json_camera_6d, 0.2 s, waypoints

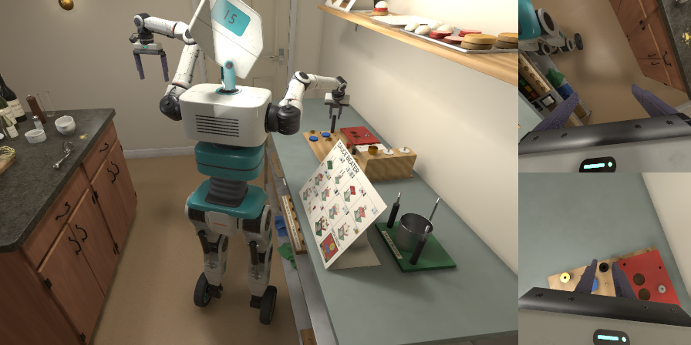R 446 -332 1763, 13 48 87, 96 15 -22, 36. L -529 -479 1511, 1 83 56, -96 -15 23, 128. Base. Camera 835, -1 -83 -56
{"right": {"position": [0.446, -0.332, 1.763], "rotation": [0.232, -0.866, 0.442, 0.965, 0.146, -0.220], "gripper": 0.036}, "left": {"position": [-0.529, -0.479, 1.511], "rotation": [-0.271, 0.543, -0.795, -0.963, -0.148, 0.227], "gripper": 0.128}, "base": [0.000, 0.000, 0.000]}

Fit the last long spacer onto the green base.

{"right": {"position": [0.446, -0.318, 1.773], "rotation": [0.239, -0.865, 0.440, 0.963, 0.152, -0.223], "gripper": 0.036}, "left": {"position": [-0.529, -0.479, 1.511], "rotation": [-0.270, 0.543, -0.795, -0.963, -0.148, 0.227], "gripper": 0.128}, "base": [0.000, 0.000, 0.000]}
